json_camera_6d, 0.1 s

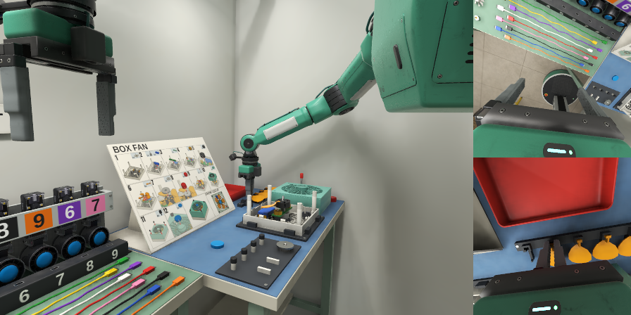R 53 147 1182, -1 99 13, 49 -11 87, 8. L -204 -36 357, -1 99 13, 30 -12 95, 110. Base. Camera 336, 1 -99 -13
{"right": {"position": [0.053, 0.147, 1.182], "rotation": [-0.872, -0.073, 0.484, 0.489, -0.109, 0.865], "gripper": 0.008}, "left": {"position": [-0.204, -0.036, 0.357], "rotation": [-0.955, -0.048, 0.292, 0.296, -0.121, 0.948], "gripper": 0.110}, "base": [0.000, 0.000, 0.000]}

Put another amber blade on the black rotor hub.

{"right": {"position": [0.053, 0.138, 1.181], "rotation": [-0.872, -0.075, 0.484, 0.489, -0.110, 0.865], "gripper": 0.000}, "left": {"position": [-0.204, -0.036, 0.357], "rotation": [-0.955, -0.047, 0.292, 0.296, -0.122, 0.947], "gripper": 0.110}, "base": [0.000, 0.000, 0.000]}
